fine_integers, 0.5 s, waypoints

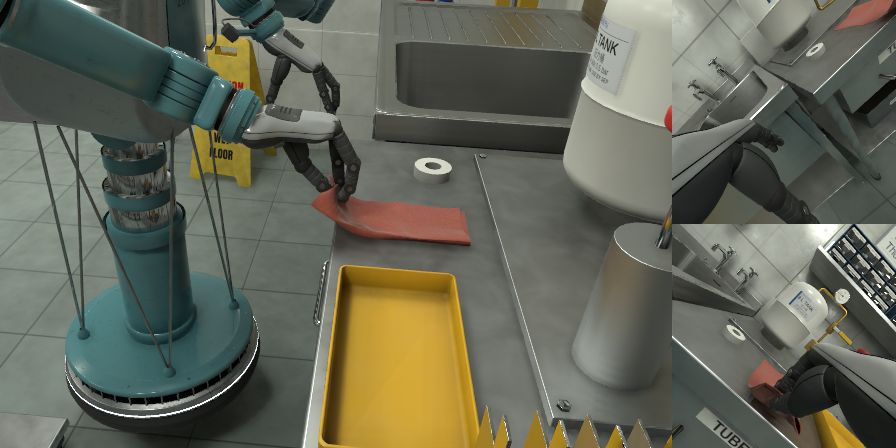R 443 -398 900, 46 -1 -89, 89 1 46, 0, tips 14 38 126, 22 49 125, 4 51 125. L 345 -35 863, 0 0 -100, -100 0 0, 96, tips 15 12 123, 21 -106 124, 4 -106 125. Camera 474 -1013 1241, -5 84 -54, 100 8 4
44256,-39772,89967,19440,19548,4731,0,1412,3757,12553,2221,4871,12504,443,5076,12499,34474,-3473,86309,22229,-22199,-5,9600,1521,1202,12309,2119,-10568,12423,408,-10622,12529

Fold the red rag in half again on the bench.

47172,-39788,91658,21568,21566,1355,0,1622,5328,12046,2054,4083,12149,465,4823,12378,34484,-3489,86346,22225,-22201,1,9600,1521,1202,12309,2119,-10568,12423,408,-10622,12529
